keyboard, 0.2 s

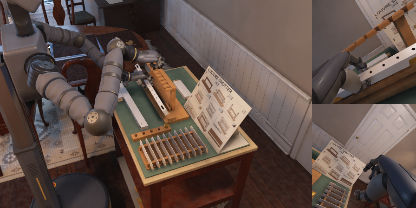R -11 701 1105, 32 94 12, 88 -34 34, 36, tips 15 11 124, 15 82 125, 7 43 75, -10 40 66, -21 40 59. L -55 1071 1521, 53 84 14, -77 55 -32, 18, tips 15 -29 124, 23 -62 126, 7 -63 125, -10 -42 56, -22 -41 51. Base. Camera 1191, -1 63 78, 100 1 0

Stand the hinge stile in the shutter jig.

L> d7 f5 w3 x15 index 1 -1 0 middle 0 -1 1
